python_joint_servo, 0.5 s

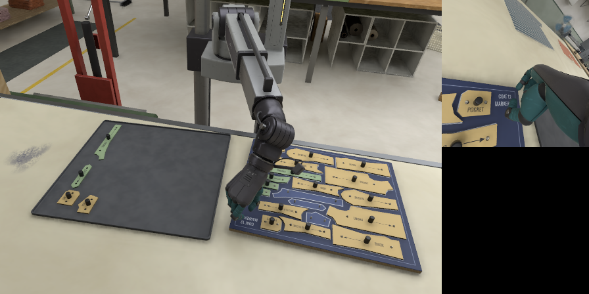R joints -15 85 205 -30 -64 59, 806 121 40, -2 1 -100, 81 -59 -2, 8, tips 17 29 104, 18 67 105, 6 36 85, -8 30 74, -18 32 66. Torso joints 599. Base. Camera 1341 106 685, -78 -8 -62, -14 99 4
arm.servo_j([-0.253, 1.489, 0.205, -0.529, -1.120, 1.029])
arm.gripper.move(0.008)
arm.move_thumb(0.017, 0.029, 0.104)
arm.move_index(0.018, 0.067, 0.105)
arm.move_middle(0.006, 0.036, 0.085)
arm.move_ring(-0.008, 0.030, 0.074)
arm.move_little(-0.018, 0.032, 0.066)
torso.move(0.599)
base.move(0.000, 0.000, 0.000)

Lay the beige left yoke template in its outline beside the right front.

arm.servo_j([-0.020, 1.485, 0.175, -0.233, -0.892, 0.398])
arm.move_middle(0.006, 0.036, 0.087)
arm.move_ring(-0.009, 0.032, 0.078)
arm.move_little(-0.018, 0.032, 0.071)
